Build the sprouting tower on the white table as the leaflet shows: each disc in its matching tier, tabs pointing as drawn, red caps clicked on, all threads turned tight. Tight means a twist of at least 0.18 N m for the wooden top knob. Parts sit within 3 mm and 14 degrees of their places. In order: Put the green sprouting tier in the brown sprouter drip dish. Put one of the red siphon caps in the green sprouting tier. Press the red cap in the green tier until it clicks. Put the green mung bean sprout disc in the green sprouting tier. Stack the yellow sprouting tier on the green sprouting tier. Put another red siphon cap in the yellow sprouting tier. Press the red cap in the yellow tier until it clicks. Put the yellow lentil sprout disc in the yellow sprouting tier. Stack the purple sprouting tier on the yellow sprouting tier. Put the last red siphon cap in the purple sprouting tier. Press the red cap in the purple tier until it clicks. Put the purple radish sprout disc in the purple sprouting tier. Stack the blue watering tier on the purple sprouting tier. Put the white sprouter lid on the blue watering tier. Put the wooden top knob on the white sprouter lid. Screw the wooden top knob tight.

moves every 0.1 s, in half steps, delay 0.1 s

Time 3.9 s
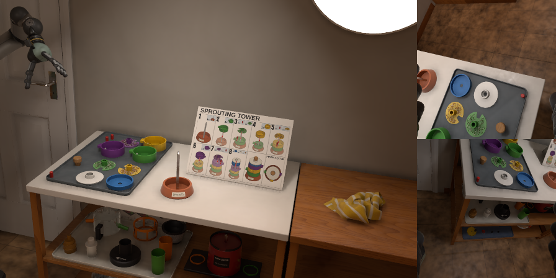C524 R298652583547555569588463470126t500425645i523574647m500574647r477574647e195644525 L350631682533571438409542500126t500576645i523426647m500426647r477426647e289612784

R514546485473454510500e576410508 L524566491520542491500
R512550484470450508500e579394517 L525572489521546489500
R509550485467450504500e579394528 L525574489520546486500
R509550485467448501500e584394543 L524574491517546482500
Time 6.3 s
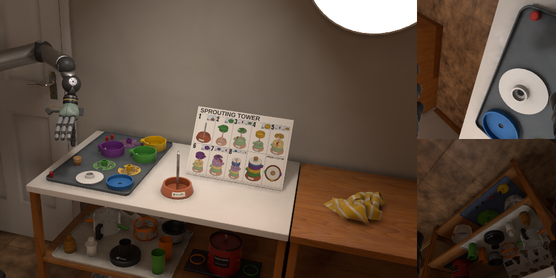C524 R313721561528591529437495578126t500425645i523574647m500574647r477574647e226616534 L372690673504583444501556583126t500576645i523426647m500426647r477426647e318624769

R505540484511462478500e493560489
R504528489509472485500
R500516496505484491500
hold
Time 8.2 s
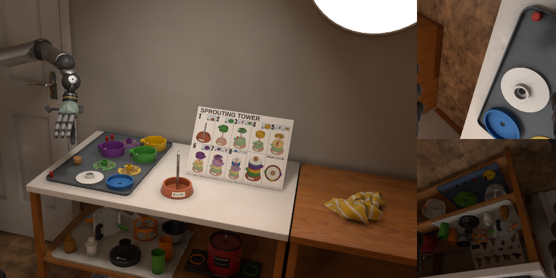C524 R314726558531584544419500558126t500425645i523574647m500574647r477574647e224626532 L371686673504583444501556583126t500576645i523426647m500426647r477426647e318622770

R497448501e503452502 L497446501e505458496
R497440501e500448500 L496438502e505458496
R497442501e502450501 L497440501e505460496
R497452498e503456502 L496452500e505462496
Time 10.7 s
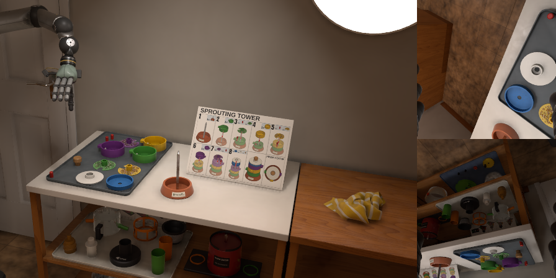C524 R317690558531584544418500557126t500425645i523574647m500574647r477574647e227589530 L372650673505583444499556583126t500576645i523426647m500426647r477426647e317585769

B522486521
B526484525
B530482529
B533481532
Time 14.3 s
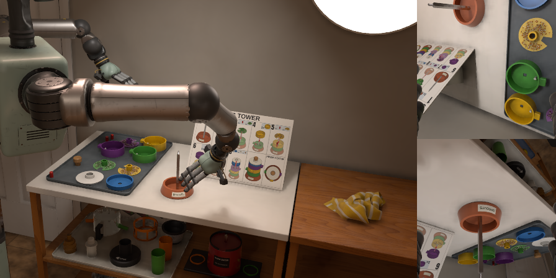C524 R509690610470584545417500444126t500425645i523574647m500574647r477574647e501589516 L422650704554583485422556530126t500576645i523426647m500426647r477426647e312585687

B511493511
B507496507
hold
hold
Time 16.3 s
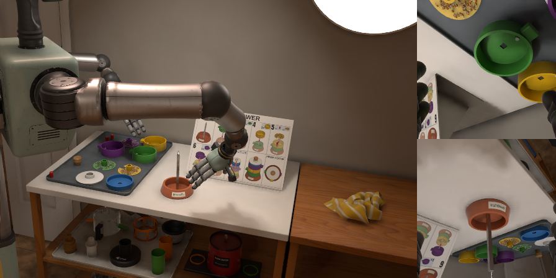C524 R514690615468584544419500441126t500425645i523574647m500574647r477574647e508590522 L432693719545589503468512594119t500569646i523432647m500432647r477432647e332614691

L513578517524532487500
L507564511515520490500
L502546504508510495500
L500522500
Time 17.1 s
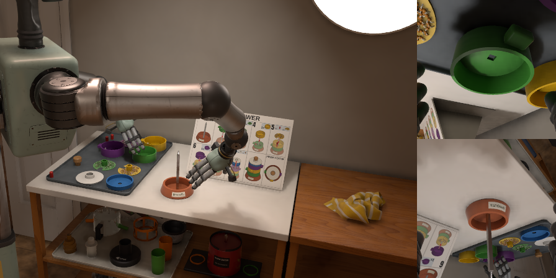C524 R514690615468584544419500441126t500425645i523574647m500574647r477574647e508590522 L435711723552585506489500599121t500570645i523431646m500431646r477431646e333622689

L514506504
L528514508
L531524507
L522530506
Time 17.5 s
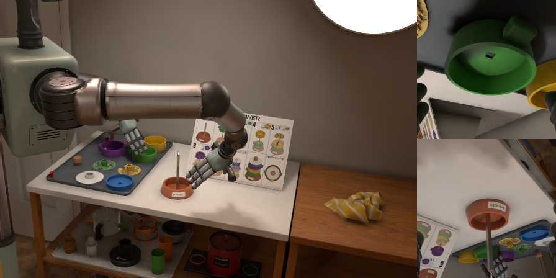C524 R514690615468584544419500441126t500425645i523574647m500574647r477574647e508590522 L439713725553585506489500599121t500570645i523431646m500431646r477431646e336625689

L508534502
L501532498
L499530497
L499524497
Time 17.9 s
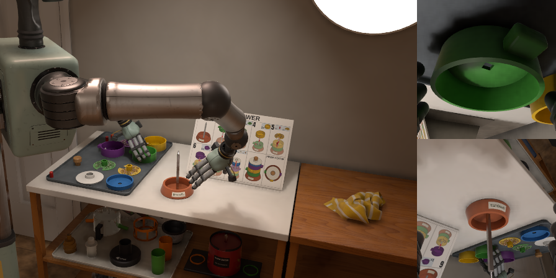C524 R514690615468584544419500441126t500425645i523574647m500574647r477574647e508590522 L441721725553585506489500599121t500570645i523431646m500431646r477431646e341630688

L499516497
hold
hold
hold
hold
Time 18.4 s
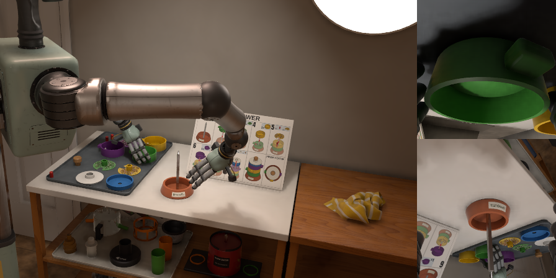C524 R514690615468584544419500441126t500425645i523574647m500574647r477574647e508590522 L441724725553585506489500599121t500570645i523431646m500431646r477431646e343632687

hold
L498496499
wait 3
Lt500496500i500504500m500504500r500504500
Lt500493500i500507500m500507500r500507500
Lt500490500i500510500m500510500r500510500
Lt500495500i500501500m500501500r500501500
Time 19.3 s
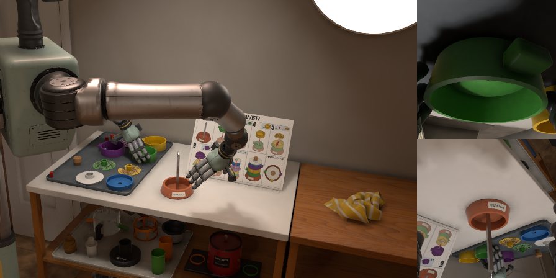C524 R514690615468584544419500441126t500425645i523574647m500574647r477574647e508590522 L441724726552585506489500599112t500566645i523436647m500436647r477436647e343632687

Lt500496502i500502501m500502501r500502501
Lt500490502i500505501m500506501r500505501
Lt500484503i500509502m500510502r500509502
hold
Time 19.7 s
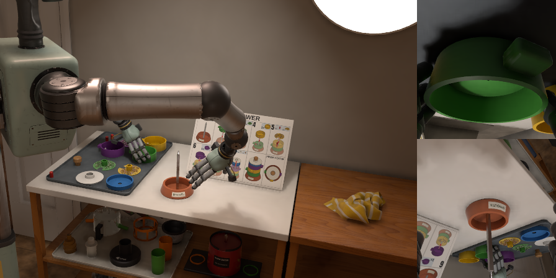C524 R514690615468584544419500441126t500425645i523574647m500574647r477574647e508590522 L441724726553585506489500599105t500561646i523440647m500438647r477441647e343632687

L499486495t500484501i500509501m500511502r500507501
L499464495m500511501
L500444496m500512501
L504430493
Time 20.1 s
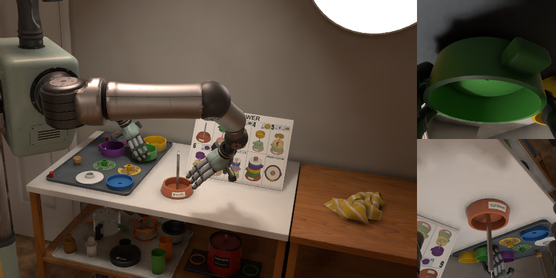C524 R514690615468584544419500441126t500425645i523574647m500574647r477574647e508590522 L441719725553585506489500599104t500560646i523441647m500438647r477442648e341630688

L516422484500496500500
L535416469500492500500
L551418454500488500500
L561420448500486500500
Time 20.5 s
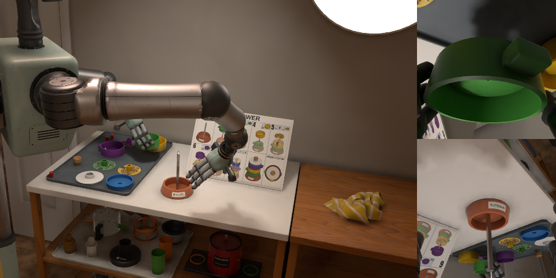C524 R514690615468584544419500441126t500425645i523574647m500574647r477574647e508590522 L446703721552585508485500599104t500560646i523441647m500439647r477442648e339624690

L567420442500486500500e549500508
L568420441500486500500
L566420440500486500500
L563424437500486500500
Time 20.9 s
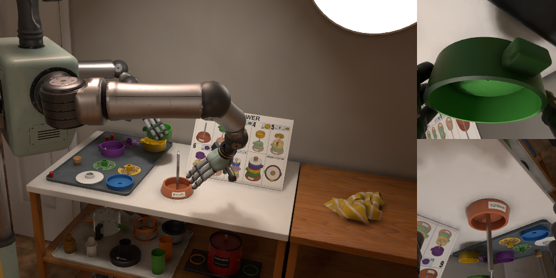C524 R514690615468584544419500441126t500425645i523574647m500574647r477574647e508590522 L461686710551585514474500597104t500560646i523441647m500439647r477442648e348624692

L563426430500484500500
L561432422500484500500e593480504
L555444412500484500500e592460506
L544458403500482500500e590454502
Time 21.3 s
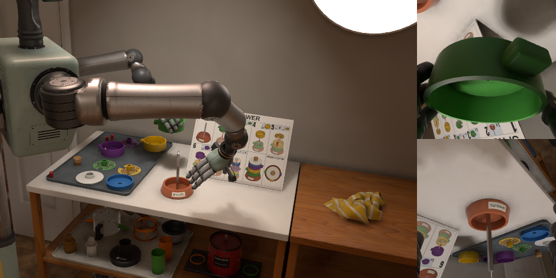C524 R514690615468584544419500441126t500425645i523574647m500574647r477574647e508590522 L474671694550585519463500593104t500560646i523441647m500439647r477442648e365623692

L529480394500482500500e586456496
L510502390500484500500e578460491
L504520395500488500500e574462486
L510526406500492500500e573464483
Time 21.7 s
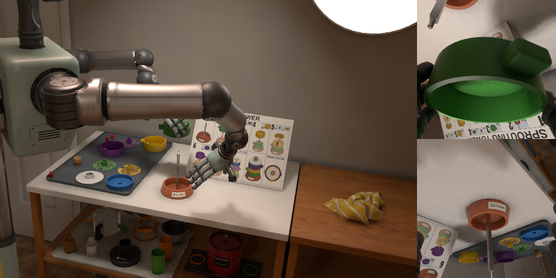C524 R514690615468584544419500441126t500425645i523574647m500574647r477574647e508590522 L480669672547585525452500588104t500560646i523441647m500439647r477442648e382613692

L516522426e569464478
L519514449e553470481
L514508469e533480487
hold
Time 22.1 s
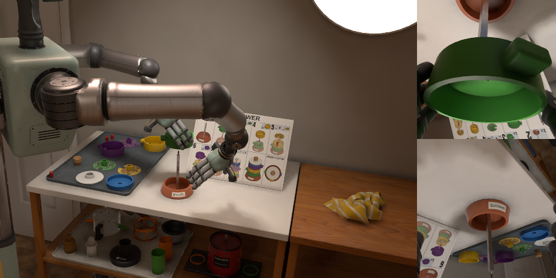C524 R515690615468584544419500441126t500425645i523574647m500574647r477574647e508590522 L484674658546585527450499587104t500560646i523441647m500439647r477442648e396606688

hold
hold
hold
hold
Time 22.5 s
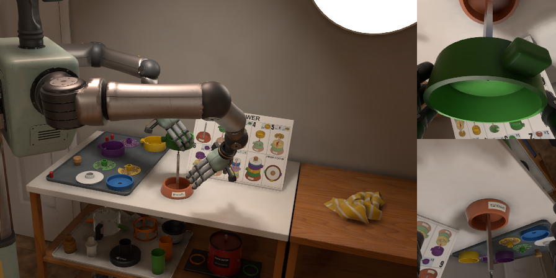C524 R514690615468584544419500441126t500425645i523574647m500574647r477574647e508590522 L484674657546585527450500587104t500560646i523441647m500439647r477442648e398605688

hold
L498498499
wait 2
L495514497e502494501
L491528495499500502500e502492501
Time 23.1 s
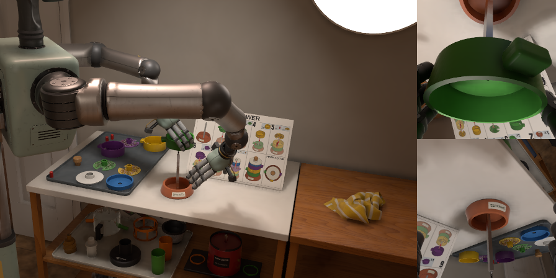C524 R514690615468584544419500441126t500425645i523574647m500574647r477574647e508590522 L484675657546585527450500587104t500560646i523441647m500439647r477442648e398605688

L492530498e500502500
L497526498e500508500
L496528500e498514499
L497524498e496520500
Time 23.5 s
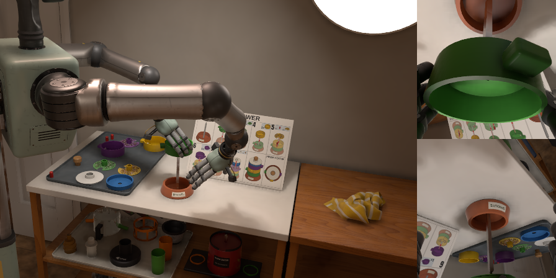C524 R514690615468584544419500441126t500425645i523574647m500574647r477574647e508590522 L483682657545585526450500587104t500560646i523441647m500439647r477442648e398604688

L497524498e498516499
L498528499
L498540499
L497556498e491542495
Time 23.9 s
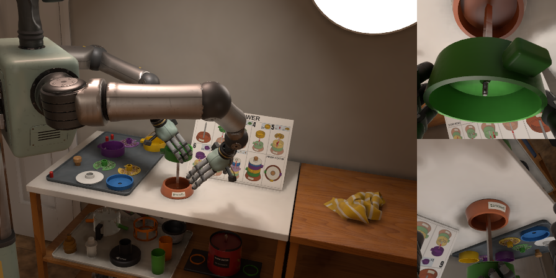C524 R514690615468584544419500441126t500425645i523574647m500574647r477574647e508590522 L483688657545585526450500587104t500560646i523441647m500439647r477442648e397608687

L497564498
L497568498
L498570499
L498570499
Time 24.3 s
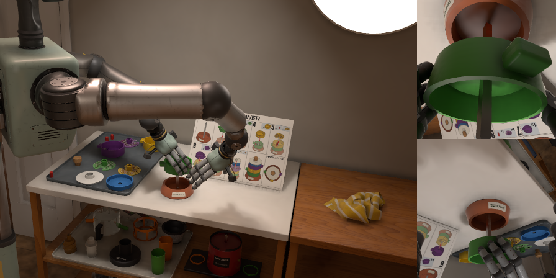C524 R514690615468584544419500441126t500425645i523574647m500574647r477574647e508590522 L483703657545585526450500587104t500560646i523441647m500439647r477442648e396616686

L498560499
L497546498
L497532498
L497520501
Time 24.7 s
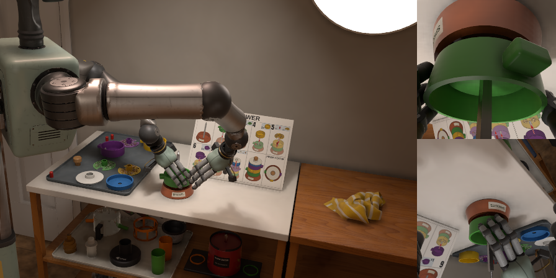C524 R514690615468584544419500441126t500425645i523574647m500574647r477574647e508590522 L483715657545585526450500587104t500560646i523441647m500439647r477442648e395623684

L496512500
hold
hold
Lt500486502i500505501r500504500
Lt500490502i500500501m500508502r500497500
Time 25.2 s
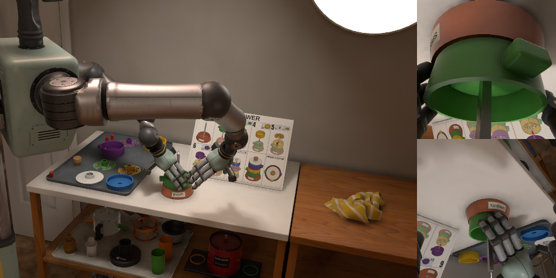C524 R514690615468584544419500441126t500425645i523574647m500574647r477574647e508590522 L483717657546585526450500587104t500560646i523441647m500439647r477442647e395624684

Lt500500502i500486498m500500502r500486498
Lt500508501i500475494m500493501r500472493
Lt500513500i500463484m500490500r500462484
Lt500511499i500474488m500490499r500474488
Li500484490m500494499r500484490
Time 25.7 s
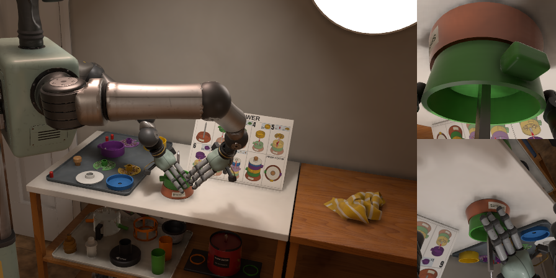C524 R514690615468584544419500441126t500425645i523574647m500574647r477574647e508590522 L483717657545585526450500587121t500569647i523411639m500430647r477411639e395624684

Lt500505498i500491493r500491493
hold
L498494499t500501499m500502500
L498482499t500496499m500505500
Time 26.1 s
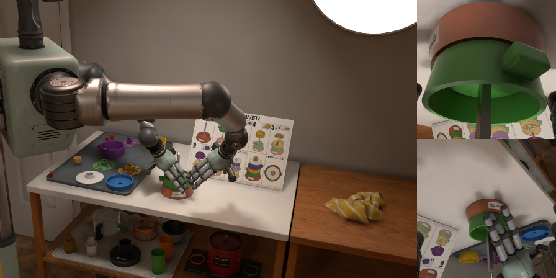C524 R514690615468584544419500441126t500425645i523574647m500574647r477574647e508590522 L483717657545585526450500587126t500575645i523399630m500426647r477399630e395624684

L495468497t500492500m500508500
L486452492t500490500m500510500e502476508
L476442486t500489500m500511500
L456448481500496500500t500491500m500511500
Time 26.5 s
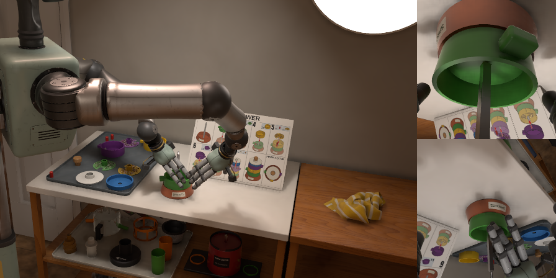C524 R514690615468584544419500441126t500425645i523574647m500574647r477574647e508590522 L481710656546585526450500587112t500566645i523398630m500436647r477398629e394622685

L431464480499492502500t500493500m500511500
L417480490498482503500t500494500m500511500
L417492506497474505500t500494500m500511500
L417500518496468507500t500493499m500511499e496486507
